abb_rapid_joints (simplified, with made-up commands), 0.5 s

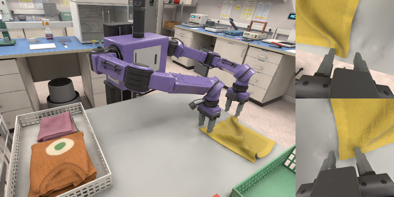R joints 95 9 75 80 -59 -89 23, 517 33 804, 7 2 -100, 95 -29 6, 47. L joints 71 46 112 91 -65 -115 -18, 560 223 831, 6 -4 -100, -99 15 -6, 48. Torso joints 647. Base. Camera 763 -623 1319, -61 61 -51, 69 72 5
T_ROB_R: MoveAbsJ [95.5,9.5,75.1,80.4,-59.4,-89.3,23.5], v10, fine, tool0;
T_ROB_R: g_MoveTo 47.4;
T_ROB_L: MoveAbsJ [70.8,45.6,111.8,91.5,-65.4,-115.3,-18.0], v10, fine, tool0;
T_ROB_L: g_MoveTo 47.6;
Set_torso [647.0];
Set_base [0.0,0.0,0.0];

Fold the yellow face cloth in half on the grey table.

T_ROB_R: MoveAbsJ [95.0,9.1,74.4,79.7,-59.9,-88.4,25.3], v20, fine, tool0;
T_ROB_L: MoveAbsJ [66.8,45.2,111.8,91.2,-70.7,-111.0,-19.7], v80, fine, tool0;
